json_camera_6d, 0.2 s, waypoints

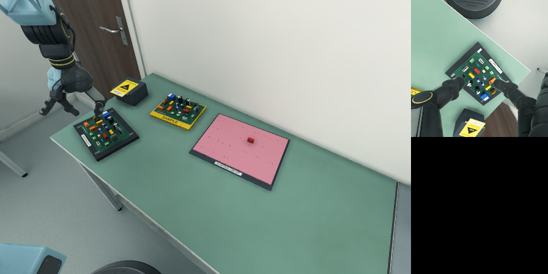R -410 -88 715, -8 66 74, -100 -8 -3, 55, tips 0 -40 176, 30 122 159, 0 38 178, -30 125 157. Camera 674, 1 -66 -75
{"arm": {"position": [-0.410, -0.088, 0.715], "rotation": [-0.043, 0.742, -0.669, -0.996, -0.085, -0.030], "gripper": 0.055, "thumb": [0.000, -0.040, 0.176], "index": [0.030, 0.122, 0.159], "middle": [0.000, 0.038, 0.178], "ring": [-0.030, 0.125, 0.157]}}

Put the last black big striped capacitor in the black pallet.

{"done": true}
